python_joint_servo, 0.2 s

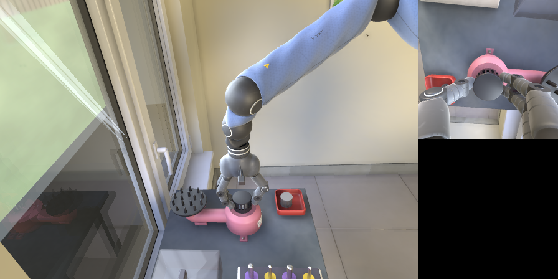R joints -46 129 34 104 -65 20 134, 733 -484 883, 0 0 -100, 100 1 0, 50, tips 0 -39 176, 15 33 179, -15 35 179. Torso joints 554. Base. Camera 701 138 1510, 14 -83 -54, -99 -10 -11
arm.servo_j([-0.808, 2.254, 0.599, 1.812, -1.138, 0.352, 2.340])
arm.gripper.move(0.050)
arm.move_thumb(0.000, -0.039, 0.176)
arm.move_index(0.015, 0.033, 0.179)
arm.move_middle(-0.015, 0.035, 0.179)
torso.move(0.554)
base.move(0.000, 0.000, 0.000)

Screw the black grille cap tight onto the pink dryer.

arm.servo_j([-0.802, 2.254, 0.598, 1.810, -1.146, 0.359, 2.350])
arm.gripper.move(0.051)
arm.move_index(0.015, 0.033, 0.178)
arm.move_middle(-0.015, 0.035, 0.178)
